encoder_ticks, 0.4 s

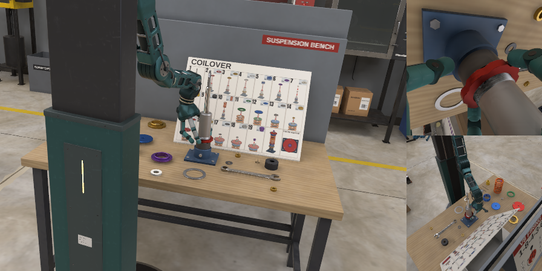R joints 13 16 62 10 -78 86, 435 -135 82, -9 -49 -86, -16 -85 50, 74, tips 0 -34 150, 43 25 152, -45 26 153. Torso joints 811. Base. Camera -982 -560 692, 89 26 -37, 31 -95 9
2192,2226,2756,2163,1155,3026,74,0,-34,150,43,25,152,-45,26,153,811,0,0,2048

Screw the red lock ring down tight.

2196,2293,2652,2161,1229,3241,96,0,-58,153,51,29,153,-50,29,153,811,0,0,2048
